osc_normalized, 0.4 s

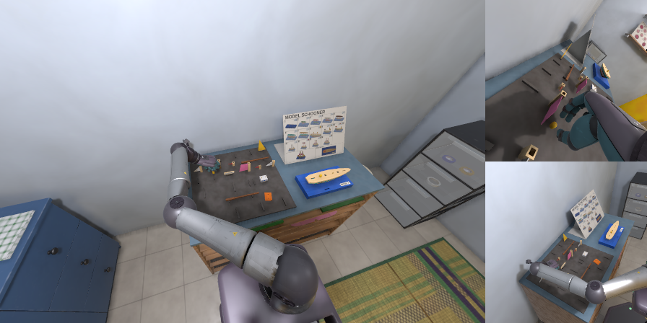R 679 128 54, 0 -9 -100, 0 -100 9, 20, tips 15 29 125, 24 64 125, 6 64 126, -10 40 66, -21 39 59. Base. Head -16 47. Camera 37 134 808, 64 -19 -74, -27 -96 1

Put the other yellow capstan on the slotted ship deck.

[0.048, -0.017, -0.140, 0.015, 0.012, -0.015, 0.58, 0.000, 0.000, 0.000, 0.000, 0.000, 0.000, 0.000, 0.000, 0.000, 0.000, 0.000, 0.000, 0.000, 0.000, 0.000, 0.000, 0.000, 0.000, 0.000, 0.000]
